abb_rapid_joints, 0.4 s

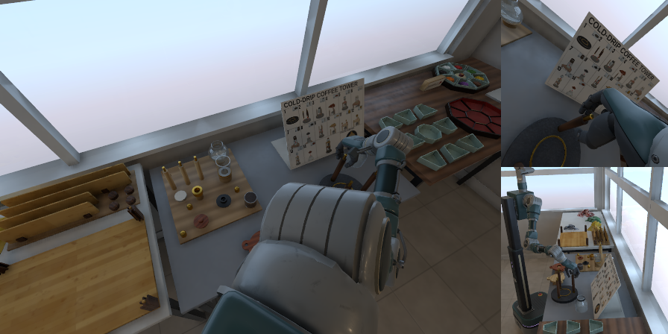R joints -27 21 90 81 51 -73 -43, 28 -690 161, 0 0 -100, 73 -69 0, 29, tips 15 25 124, 23 68 126, 6 69 125, -10 40 66, -22 39 60. Torso joints 810. Base. Head -61 53. Camera 84 -71 803, 29 -53 -80, -88 -48 0
MoveAbsJ [-26.5,21.4,90.2,81.2,51.2,-73.1,-42.5], vmax, fine, tool0;
g_MoveTo 29.0;
Set_thumb [14.9,24.8,124.2];
Set_index [23.3,68.5,125.5];
Set_middle [6.4,69.1,124.9];
Set_ring [-10.1,39.9,66.1];
Set_little [-21.6,38.8,59.8];
Set_torso [809.7];
Set_base [0.0,0.0,0.0];
Set_head [-61.3,52.8];

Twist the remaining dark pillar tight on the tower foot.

MoveAbsJ [-26.6,21.4,90.2,81.3,51.2,-73.1,-42.5], vmax, fine, tool0;
g_MoveTo 16.0;
Set_thumb [15.5,33.5,123.2];
Set_index [23.3,62.5,125.6];
Set_middle [6.4,61.9,124.9];
Set_ring [-10.1,40.0,66.5];
Set_little [-21.3,38.7,59.8];
Set_head [-61.2,52.8];
